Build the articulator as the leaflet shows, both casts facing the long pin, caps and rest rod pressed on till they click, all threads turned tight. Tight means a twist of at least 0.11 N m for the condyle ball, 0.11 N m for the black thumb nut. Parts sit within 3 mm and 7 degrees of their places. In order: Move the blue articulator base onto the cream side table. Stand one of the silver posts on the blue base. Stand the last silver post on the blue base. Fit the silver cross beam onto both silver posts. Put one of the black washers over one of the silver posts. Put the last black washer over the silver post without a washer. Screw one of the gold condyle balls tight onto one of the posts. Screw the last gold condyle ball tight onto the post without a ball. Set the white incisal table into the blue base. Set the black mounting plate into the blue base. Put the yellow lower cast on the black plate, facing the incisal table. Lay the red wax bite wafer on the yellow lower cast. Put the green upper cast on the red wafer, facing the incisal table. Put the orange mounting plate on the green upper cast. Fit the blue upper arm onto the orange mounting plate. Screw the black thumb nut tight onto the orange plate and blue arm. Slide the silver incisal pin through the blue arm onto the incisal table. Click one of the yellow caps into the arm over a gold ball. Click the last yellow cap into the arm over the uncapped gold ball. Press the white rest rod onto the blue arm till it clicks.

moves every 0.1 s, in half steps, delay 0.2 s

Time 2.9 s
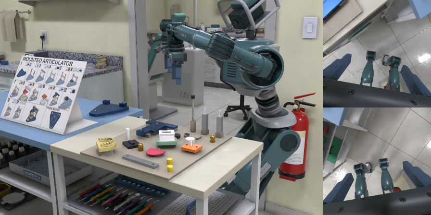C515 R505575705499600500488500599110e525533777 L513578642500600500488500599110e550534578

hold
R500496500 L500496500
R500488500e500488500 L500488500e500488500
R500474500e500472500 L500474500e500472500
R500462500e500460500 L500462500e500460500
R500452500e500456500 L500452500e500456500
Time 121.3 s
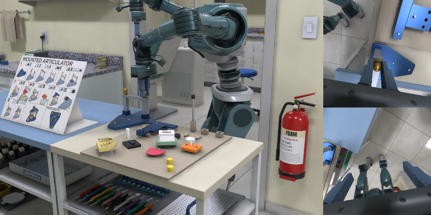C515 R468535706499600500492500600110e491493777 L480588621500600500433500426017e520512561

hold
hold
hold
hold
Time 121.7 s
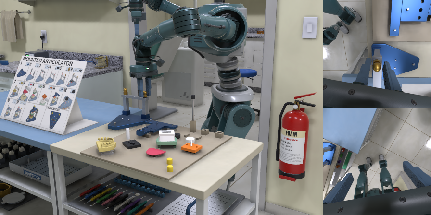C515 R468535706499600500492500600110e491493777 L480588621501600500425500433027e520512561

L500500500500456500500
L500500500500412500500
L500502500498396499500e501500498
L500502500498394499500
L500500500498394499500e500496500
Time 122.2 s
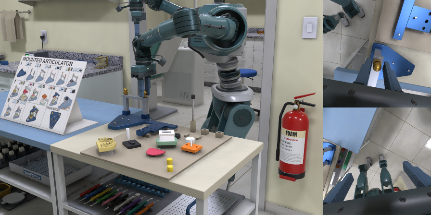C515 R468535706499600500492500600110e491493777 L480588621501600500450500414027e520512561

L500500500500394500500
L500500500499394502500
L500500500498394499500e501496498
L500500500498394499500
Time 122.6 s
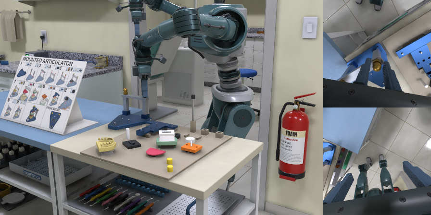C515 R468535706499600500492500600110e491493777 L480588621501600500525500403027e520512561

L500500500498392499500
L502500501500394500500
L500500500500394500500e499494502
L500500500500394500500
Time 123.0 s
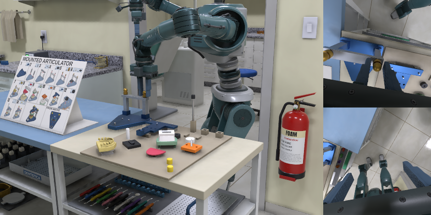C515 R468535706499600500492500600110e491493777 L480588621501600499586499449027e519512561

L498500499498394499500
L500500500498394499500
L500500500500392500500
L500500500500392500500e499496502
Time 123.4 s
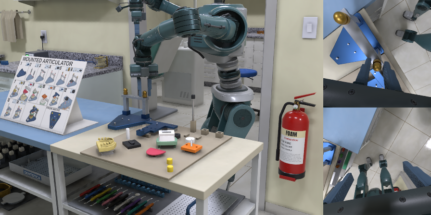C515 R468535706499600500492500600110e491493777 L480588621501600499597499525027e520512561

L500500500500394500500
L500500500500394500500
L502500501500394500500
L500500500498394499500e498498501
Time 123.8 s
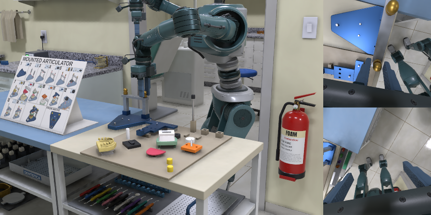C515 R468535706499600500492500600110e491493777 L480588621501600500550500586027e520512561

L500500500498394499500
L500500500500394500500
L500500500500394500500e503500497
L500500500500394500500
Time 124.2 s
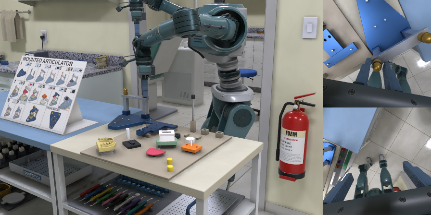C515 R468535706499600500492500600110e491493777 L480588621501600499475501597027e519512561

L500500500500394500500e499496502
L500502500500394500500
L500500500500402500500
L500500500500438500500
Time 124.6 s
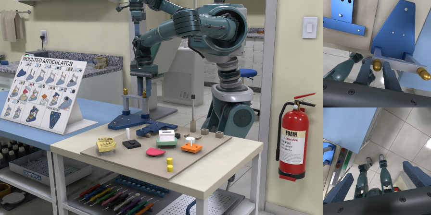C515 R468535706499600500492500600110e491493777 L480588621501600500414501550027e520512561

L500500500500476500500
hold
L500500500500500500473
hold
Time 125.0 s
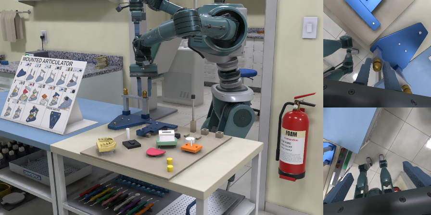C515 R468535706499600500492500600110e491493777 L480588621500600500400500505027e520513561

hold
hold
hold
L500500500498490499500
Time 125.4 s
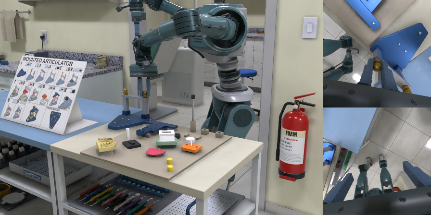C515 R468535706499600500492500600110e491493777 L480588621500600500400500505017e520513561

L500500500498482499500
L500504500500486500500
L501508498500502500500
L501508498500542500500e497498503
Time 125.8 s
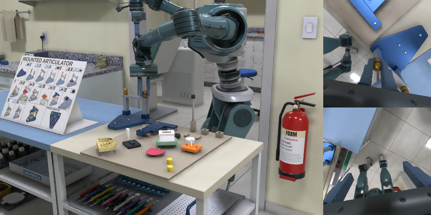C515 R468535706499600500492500600110e491493777 L480588621501600499400501499017e520513561

L500508500500584500500e497494503
L500508500500604500500
L500508500500608500500
L500508500501610498500
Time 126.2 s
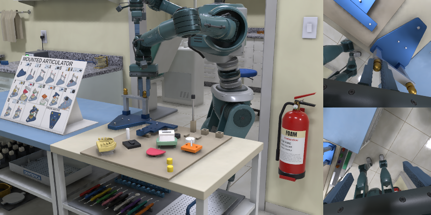C515 R468535706499600500492500600110e491493777 L480588621500600500404500526017e520512561

L500508500501610498500e498498501
L500508500502610501500e500498500
L500508500502610501500
L500508500502610501500
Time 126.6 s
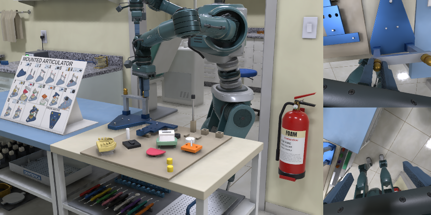C515 R468535706499600500492500600110e491493777 L480588621501600499451501587017e519512561

L500508500501610498500e498500501
L500508500500610500500e497496503
L500508500500610500500e498500501
L500508500502610501500e500502500
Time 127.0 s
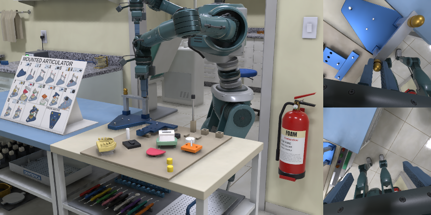C515 R468535706499600500492500600110e491493777 L480588621501600500528500596017e519512561

L500508500502608499500e500500500
L500508500500610500500e497500503
L500508500500610500500
L500508500500610500500
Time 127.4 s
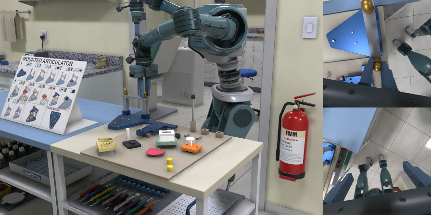C515 R468536706499600500492500600110e491493777 L480588621501600500588500547017e520512561

L500508500502610499500
L500508500501610498500e498502499
L500508500500604500500e498496501
L500508500500582500500e497496503
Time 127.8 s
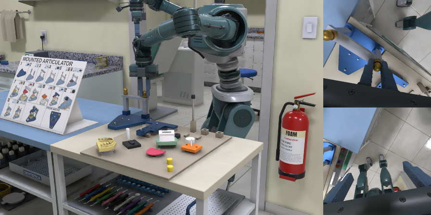C515 R468535706499600500492500600110e491493777 L480588621501600499595499469017e520512561

L500506500500558500500
L500506500500544500500
L500506500501542498500
L502504501501542498500
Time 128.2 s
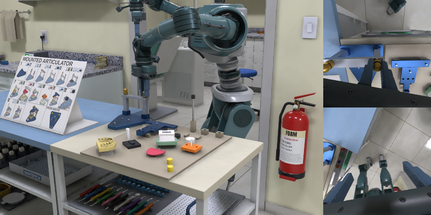C515 R468536706499600500492500600110e491493777 L480588621500600499562499421017e519511561

L502504501500540500500
L502504501502526501500
hold
L500502500500504500500
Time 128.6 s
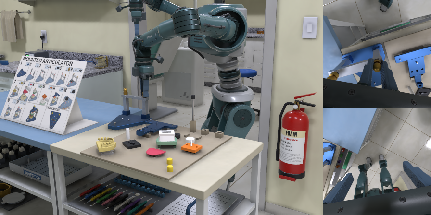C515 R468535706499600500492500600110e491493777 L480589621500600499538499407018e519512561

hold
L500502500500506500500
L500502500500528500500
L500502500500552500500e497496503
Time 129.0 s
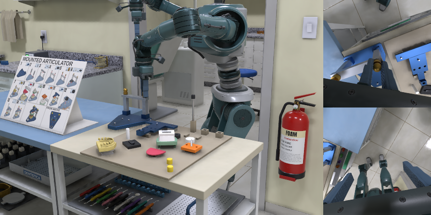C515 R468535706499600500492500600110e491493777 L480589621500600500533499406018e520512561

L500502500500564500500
L500502500500560500500
L500502500500536500500
L500502500500514500500
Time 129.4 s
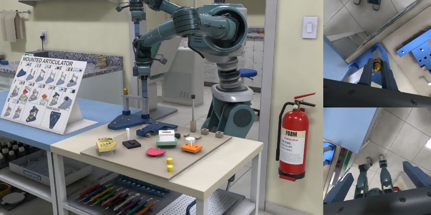C515 R468535706499600500492500600110e491493777 L480589621500600499503499400018e519512561

hold
hold
L500502500501516498500
L500502500501528498500
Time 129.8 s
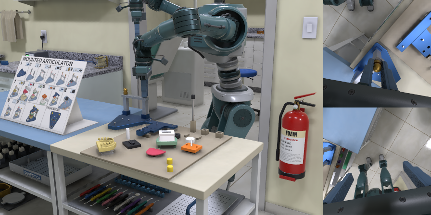C515 R468535706499600500492500600110e491493777 L480589621500600499486499401017e519512561

L500502500500522500500
hold
hold
L500500500500518500500
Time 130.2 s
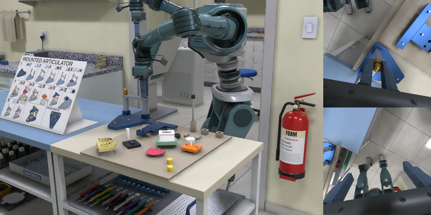C515 R468535706499600500492500600110e491493777 L480589620501600499474500403017e519512561

L500500500500530500500
L500500500500522500500
hold
Le500496500
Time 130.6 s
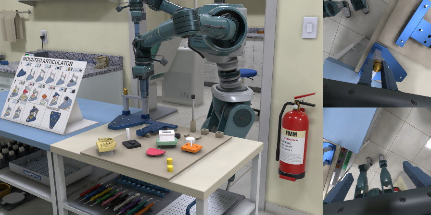C515 R468535706499600500492500600110e491493777 L480589620501600499463499407018e519512561

L500500500500502500500
hold
hold
hold
